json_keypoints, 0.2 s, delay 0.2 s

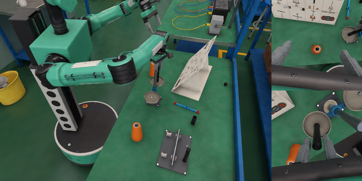R 597 20 218, 0 -1 -100, -62 -78 0, 27. L 562 248 371, 47 -21 -86, -42 -91 -1, 108. Base. Camera 580 -874 921, -10 70 -71, 99 12 -2
{"right": {"points": [596.2, 21.1, 337.5, 611.3, 38.5, 217.4, 582.0, 1.6, 217.6]}, "left": {"points": [505.3, 273.4, 474.2, 535.0, 190.1, 371.0, 588.7, 305.8, 371.9]}, "base": [0.0, 0.0, 0.000]}

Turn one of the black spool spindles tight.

{"right": {"points": [596.5, 21.5, 337.5, 591.6, 43.3, 217.3, 602.6, -2.5, 217.8]}, "left": {"points": [505.3, 273.4, 474.2, 534.9, 190.2, 370.9, 588.6, 305.9, 371.9]}}
